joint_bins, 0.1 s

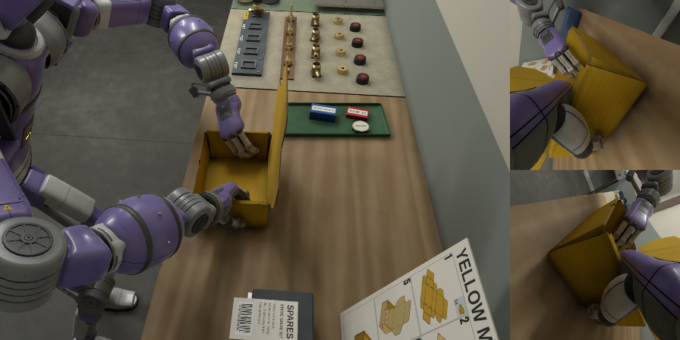R joints 119 53 -116 109 87 -14 -51, 524 -99 20, 52 10 -85, -6 100 8, 6, tips 12 37 123, 21 57 123, 4 57 124, -12 57 121. L joints 91 59 -78 116 65 -36 -40, 517 119 30, 54 1 -84, -3 100 -1, 12, tips 15 -36 122, 21 -63 124, 5 -62 124, -12 -65 122. Torso joints 367. Base. Camera 603 -723 813, -5 70 -71, 100 9 1

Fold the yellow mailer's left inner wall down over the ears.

128 128 128 128 128 128 128 0 128 128 128 128 128 128 128 128 128 128 128 128 128 129 128 127 135 132 121 0 128 127 128 128 128 128 128 128 128 128 129 128 128 128 128 128
